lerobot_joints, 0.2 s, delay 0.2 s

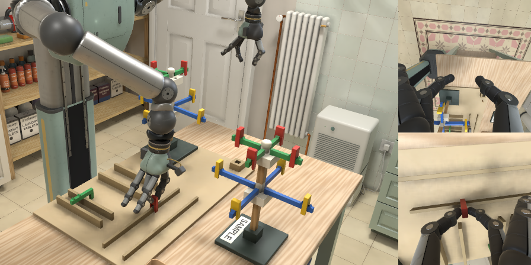R joints 100 29 -128 87 -62 6 -122, 570 -253 63, 1 -12 -99, -1 -99 12, 8, tips 0 -14 145, 23 100 132, 0 12 148, -23 99 132. L joints 148 54 -148 108 -75 26 -49, 478 403 296, -1 0 -100, 100 0 -1, 40, tips 0 30 145, 23 -103 129, 0 -28 147, -23 -99 132. Torso joints 819. Base. Camera 1214 -1026 795, -49 74 -46, 82 57 6
{"right_j1.pos": 99.7, "right_j2.pos": 29.0, "right_j3.pos": -128.2, "right_j4.pos": 87.1, "right_j5.pos": -62.3, "right_j6.pos": 6.0, "right_j7.pos": -122.1, "right_grip.pos": 7, "right_thumb_x.pos": 0.0, "right_thumb_y.pos": -14.2, "right_thumb_z.pos": 145.4, "right_index_x.pos": 23.0, "right_index_y.pos": 99.7, "right_index_z.pos": 131.8, "right_middle_x.pos": 0.0, "right_middle_y.pos": 12.0, "right_middle_z.pos": 147.9, "right_ring_x.pos": -23.0, "right_ring_y.pos": 99.0, "right_ring_z.pos": 132.4, "left_j1.pos": 147.6, "left_j2.pos": 54.3, "left_j3.pos": -147.8, "left_j4.pos": 107.8, "left_j5.pos": -74.9, "left_j6.pos": 26.4, "left_j7.pos": -48.9, "left_grip.pos": 32, "left_thumb_x.pos": 0.0, "left_thumb_y.pos": 30.1, "left_thumb_z.pos": 145.2, "left_index_x.pos": 23.0, "left_index_y.pos": -103.0, "left_index_z.pos": 128.7, "left_middle_x.pos": 0.0, "left_middle_y.pos": -27.6, "left_middle_z.pos": 146.5, "left_ring_x.pos": -23.0, "left_ring_y.pos": -99.2, "left_ring_z.pos": 132.2, "t1.pos": 819.1, "forward.pos": 0.0, "left.pos": 0.0, "turn_left.pos": 0.0}

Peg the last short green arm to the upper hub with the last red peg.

{"right_j1.pos": 100.2, "right_j2.pos": 29.3, "right_j3.pos": -128.0, "right_j4.pos": 87.6, "right_j5.pos": -62.7, "right_j6.pos": 6.2, "right_j7.pos": -122.0, "right_grip.pos": 0, "right_thumb_x.pos": 0.0, "right_thumb_y.pos": 26.8, "right_thumb_z.pos": 113.8, "right_index_x.pos": 23.0, "right_index_y.pos": 92.4, "right_index_z.pos": 137.7, "right_middle_x.pos": 0.0, "right_middle_y.pos": -43.2, "right_middle_z.pos": 91.1, "right_ring_x.pos": -23.0, "right_ring_y.pos": 92.3, "right_ring_z.pos": 137.4, "left_j1.pos": 147.7, "left_j2.pos": 54.4, "left_j3.pos": -147.8, "left_j4.pos": 107.9, "left_j5.pos": -74.9, "left_j6.pos": 26.4, "left_j7.pos": -48.9, "left_grip.pos": 32, "left_thumb_x.pos": 0.0, "left_thumb_y.pos": 30.1, "left_thumb_z.pos": 145.3, "left_index_x.pos": 23.0, "left_index_y.pos": -103.3, "left_index_z.pos": 129.2, "left_middle_x.pos": 0.0, "left_middle_y.pos": -27.5, "left_middle_z.pos": 147.0, "left_ring_x.pos": -23.0, "left_ring_y.pos": -102.8, "left_ring_z.pos": 128.7, "t1.pos": 819.2, "forward.pos": -0.1, "left.pos": 0.0, "turn_left.pos": 0.0}
